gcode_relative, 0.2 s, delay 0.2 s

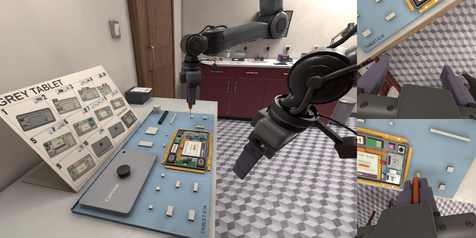R 256 -129 141, 0 1 -100, 28 -96 -1, 16. L 109 214 138, 18 -21 -96, -77 -64 0, 94. Base. Camera 254 511 395, 7 -88 -47, -100 -8 -1

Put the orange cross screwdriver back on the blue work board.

T1 G91 G1 X35.0 Y-30.3 Z4.7 A0.0 B-0.2 C-23.3 S14.4
